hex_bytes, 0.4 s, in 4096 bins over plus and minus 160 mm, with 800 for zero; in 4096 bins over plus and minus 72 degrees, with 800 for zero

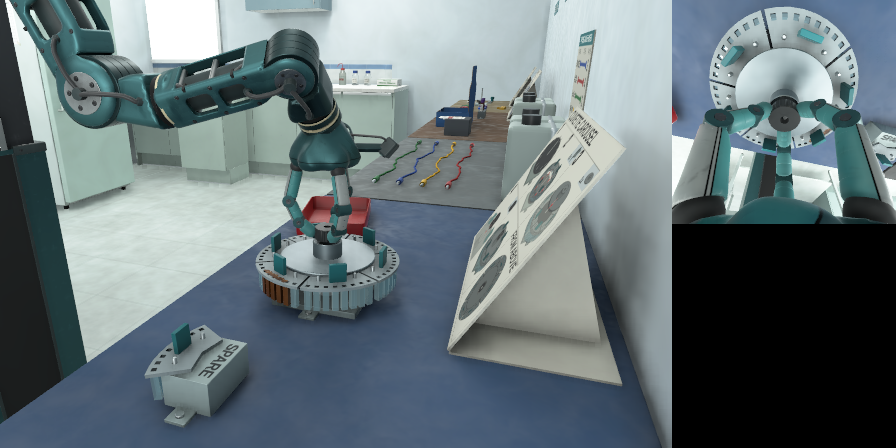R -17 243 687, 0 100 -1, -53 -1 -85, 31, tips 0 -25 152, 22 13 152, -18 10 151. Camera 350, 0 33 95, 100 0 0

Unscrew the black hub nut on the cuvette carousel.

7F87FD801803800437C798006958B79BF90A91C6908D8904
